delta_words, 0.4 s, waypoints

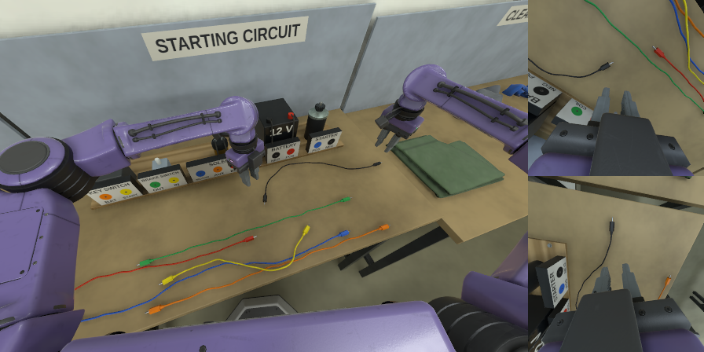R 396 449 470, 6 100 4, 61 0 -79, 24. L -41 469 349, 7 99 -8, -69 -1 -73, 24. Base. Head -5 53. Camera 1487, 0 80 61, 100 0 0

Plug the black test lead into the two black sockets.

R right 37 down 51 away 28 tipaway 1 cw 9 tipright 1 L right 33 down 41 away 5 cw 30 B500500500 E500500
